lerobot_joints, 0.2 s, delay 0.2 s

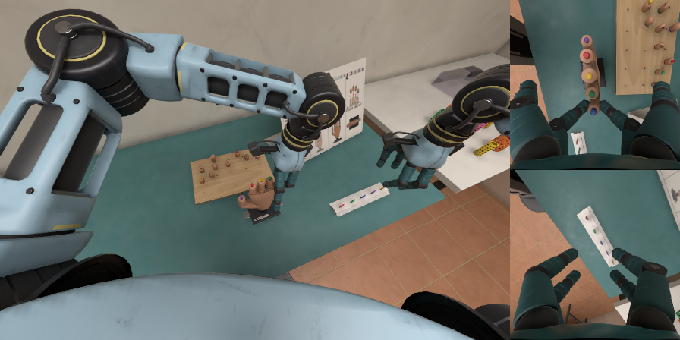R joints 116 79 -108 122 -82 94 -135, 390 -318 201, 0 0 -100, 100 -4 0, 45, tips 19 -31 131, 19 31 131, -19 31 131, -19 -31 131. L joints 110 5 -102 97 -67 93 107, 352 -15 191, -9 24 -97, 94 33 0, 112, tips 19 84 122, 19 -84 122, -19 -15 131, -19 13 131. Torso joints 661. Base. Camera 124 6 568, 55 6 -83, 10 -99 0
{"right_j1.pos": 116.1, "right_j2.pos": 79.1, "right_j3.pos": -107.5, "right_j4.pos": 121.9, "right_j5.pos": -81.9, "right_j6.pos": 94.2, "right_j7.pos": -135.2, "right_grip.pos": 41, "right_thumb_x.pos": 18.8, "right_thumb_y.pos": -30.5, "right_thumb_z.pos": 130.7, "right_index_x.pos": 18.6, "right_index_y.pos": 31.1, "right_index_z.pos": 131.0, "right_middle_x.pos": -18.6, "right_middle_y.pos": 31.1, "right_middle_z.pos": 131.2, "right_ring_x.pos": -18.6, "right_ring_y.pos": -30.8, "right_ring_z.pos": 131.1, "left_j1.pos": 109.8, "left_j2.pos": 4.7, "left_j3.pos": -101.7, "left_j4.pos": 96.6, "left_j5.pos": -66.8, "left_j6.pos": 92.6, "left_j7.pos": 107.0, "left_grip.pos": 100, "left_thumb_x.pos": 18.6, "left_thumb_y.pos": 84.0, "left_thumb_z.pos": 121.8, "left_index_x.pos": 18.6, "left_index_y.pos": -83.7, "left_index_z.pos": 121.8, "left_middle_x.pos": -18.6, "left_middle_y.pos": -14.6, "left_middle_z.pos": 131.2, "left_ring_x.pos": -18.6, "left_ring_y.pos": 13.0, "left_ring_z.pos": 130.6, "t1.pos": 660.6, "forward.pos": 0.0, "left.pos": 0.0, "turn_left.pos": 0.0}

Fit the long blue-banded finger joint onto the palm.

{"right_j1.pos": 116.0, "right_j2.pos": 79.0, "right_j3.pos": -107.6, "right_j4.pos": 121.8, "right_j5.pos": -81.9, "right_j6.pos": 94.2, "right_j7.pos": -135.2, "right_grip.pos": 41, "right_thumb_x.pos": 18.7, "right_thumb_y.pos": -31.2, "right_thumb_z.pos": 130.5, "right_index_x.pos": 18.6, "right_index_y.pos": 31.7, "right_index_z.pos": 131.2, "right_middle_x.pos": -18.6, "right_middle_y.pos": 31.7, "right_middle_z.pos": 131.2, "right_ring_x.pos": -18.6, "right_ring_y.pos": -31.2, "right_ring_z.pos": 131.0, "left_j1.pos": 108.5, "left_j2.pos": 4.5, "left_j3.pos": -102.9, "left_j4.pos": 96.8, "left_j5.pos": -68.0, "left_j6.pos": 91.3, "left_j7.pos": 107.2, "left_grip.pos": 100, "left_thumb_x.pos": 18.6, "left_thumb_y.pos": 84.0, "left_thumb_z.pos": 121.7, "left_index_x.pos": 18.6, "left_index_y.pos": -83.3, "left_index_z.pos": 121.9, "left_middle_x.pos": -18.6, "left_middle_y.pos": 0.4, "left_middle_z.pos": 125.2, "left_ring_x.pos": -18.6, "left_ring_y.pos": -1.8, "left_ring_z.pos": 123.8, "t1.pos": 660.5, "forward.pos": 0.0, "left.pos": -0.1, "turn_left.pos": 0.0}
